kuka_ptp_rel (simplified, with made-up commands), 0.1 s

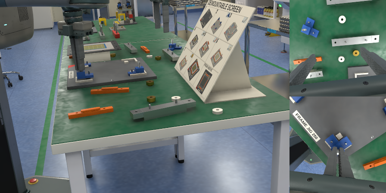R joints 88 -1 -97 129 -96 86 60, 306 81 67, -1 0 -100, 94 -33 -1, 6. L joints 93 77 -90 103 -89 92 -125, 518 532 129, 0 0 -100, 48 -87 0, 128. Torso joints 659. Base. Camera 896 -1096 385, -27 90 -33, 96 26 -7

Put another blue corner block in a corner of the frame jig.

R: PTP_REL {A1 -0.18, A2 -0.11, A3 -0.20, A4 -0.09, A5 -0.25, A6 -0.04, A7 0.05}
R: GRIP(0.0)
